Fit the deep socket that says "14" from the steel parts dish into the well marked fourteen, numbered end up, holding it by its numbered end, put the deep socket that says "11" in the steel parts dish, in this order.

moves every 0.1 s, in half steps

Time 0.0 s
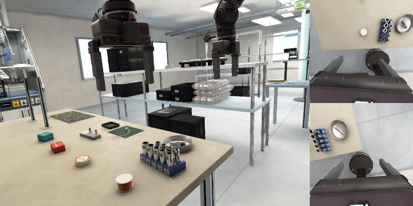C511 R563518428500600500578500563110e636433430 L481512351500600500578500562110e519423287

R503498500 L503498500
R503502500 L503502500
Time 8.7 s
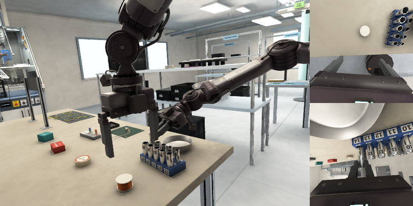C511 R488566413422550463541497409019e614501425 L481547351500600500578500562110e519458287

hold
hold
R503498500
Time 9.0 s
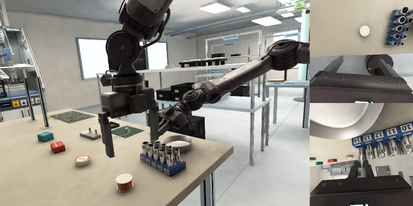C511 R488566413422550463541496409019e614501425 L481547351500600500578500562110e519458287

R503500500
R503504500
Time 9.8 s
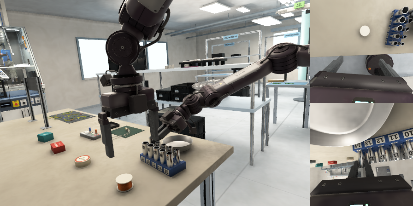C511 R488570413422550463541496409019e613504424 L481547351500600500578500562110e519458287

R503508500
R504508498
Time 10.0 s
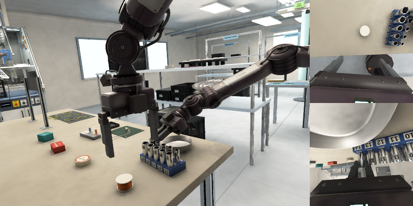C511 R488571413422550463541496409019e613505424 L481547351500600500578500562110e519458287

R503508500
R503508500
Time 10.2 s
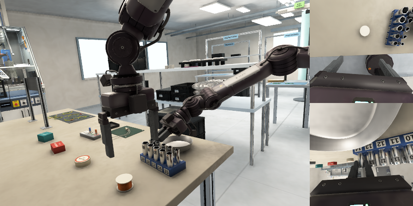C511 R488572413422550463541496409019e613506424 L481547351500600500578500562110e519458287

hold
R503504500501500498500
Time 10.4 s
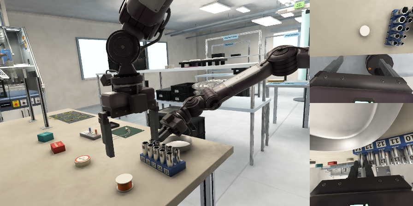C511 R488572413422549463541496409019e613506424 L481547351500600500578500562110e519458287

hold
hold
R503498500500500500500
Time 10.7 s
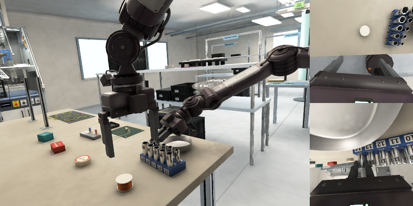C511 R488572413422550463541497409019e613506423 L481547351500600500578500562110e519458287

hold
hold
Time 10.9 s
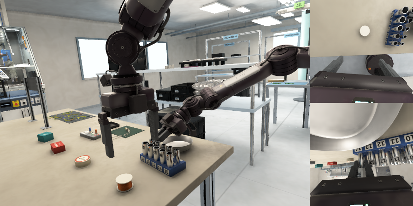C511 R488572413422550462541496409019e613506424 L481547351500600500578500562110e519458287

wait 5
R504498498500500500510
R504498498500500500503
hold
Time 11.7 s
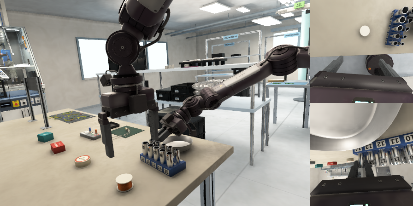C511 R488572413422550463541497409019e613505424 L481547351500600500578500562110e519458287

R509496502
R514492505
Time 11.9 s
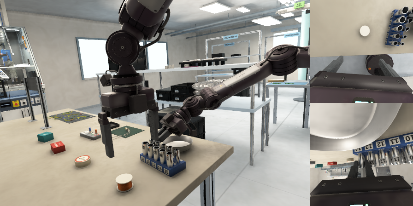C511 R488572413422550463541497409020e613505424 L481547351500600500578500562110e519458287

R520484507
R525478506501500498500
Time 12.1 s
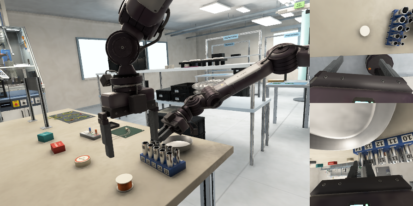C511 R490571414422550463541497409022e615503426 L481547351500600500578500562110e519458287

R536476499505492494500
R546478482509482492500e518468513
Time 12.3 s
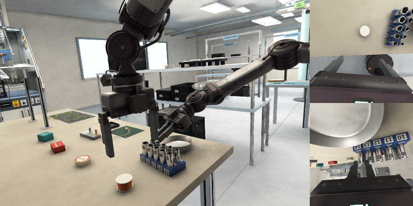C511 R494568414424552462543497410022e617499427 L481547351500600500578500562110e519458287

R552486454512474487500e511464506
R554496430513468485500e497456490
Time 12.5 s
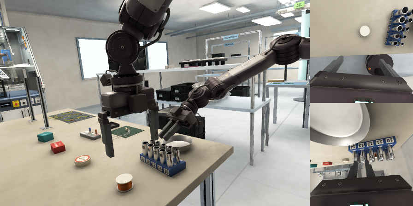C511 R499567410430557457552499414022e619495429 L481547351500600500578500562110e519457287

R548500428511474488500e496462489
R537498443507484490500
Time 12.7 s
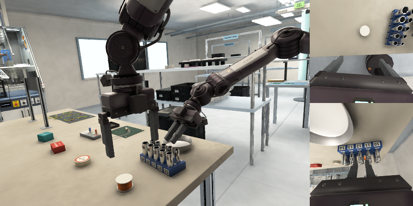C511 R504567401438563453560500420022e619490428 L481547351501600500578500562110e519458287

R523498469504492495500
hold
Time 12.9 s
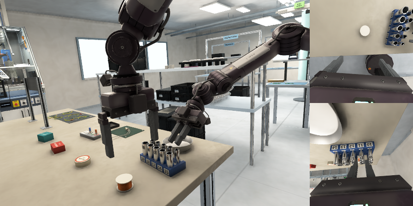C511 R507567398441565452563500422022e620487427 L481547350500600500578500562110e519457287

hold
hold
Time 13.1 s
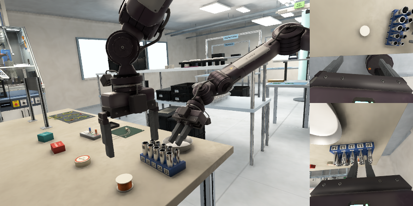C511 R507567398441565452563500422022e620487427 L481547351500600500578500562110e519457287

R496506495497498500500
R492512491
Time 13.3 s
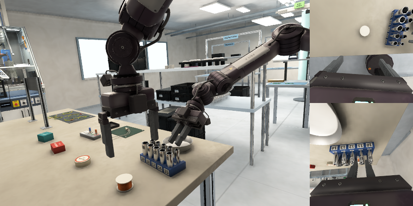C511 R506568397441564451564500423022e619488427 L481547351500600500578500562110e519457287

R490518490
R490518490
